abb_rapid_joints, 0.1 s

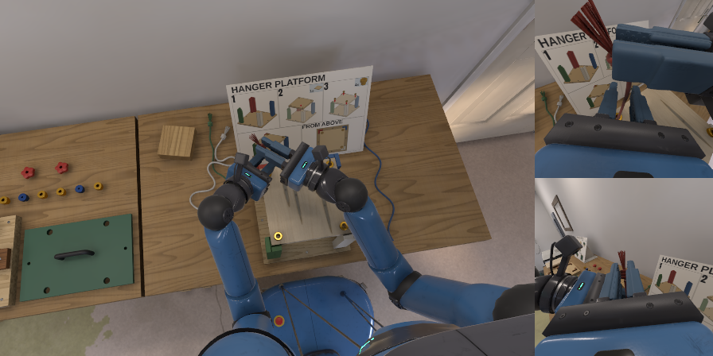R joints -33 6 127 21 -48 165, 509 131 1205, 67 74 -5, 75 -67 0, 14. L joints 8 1 135 45 -86 147, 512 118 1126, 65 -62 -44, -69 -72 0, 25. Torso joints 717. Base. Camera 175 172 1940, 33 -5 -94, -16 -99 -1
T_ROB_R: MoveAbsJ [-32.8,6.5,127.0,20.8,-48.2,165.1], vmax, fine, tool0;
T_ROB_R: g_MoveTo 14.3;
T_ROB_L: MoveAbsJ [8.1,1.1,135.4,45.0,-86.4,147.0], vmax, fine, tool0;
T_ROB_L: g_MoveTo 24.7;
Set_torso [717.1];
Set_base [0.0,0.0,0.0];

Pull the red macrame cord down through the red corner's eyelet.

T_ROB_R: MoveAbsJ [-32.8,6.5,127.0,20.7,-48.2,165.1], vmax, fine, tool0;
T_ROB_R: g_MoveTo 10.9;
T_ROB_L: g_MoveTo 0.0;
Set_base [0.0,0.1,0.0];
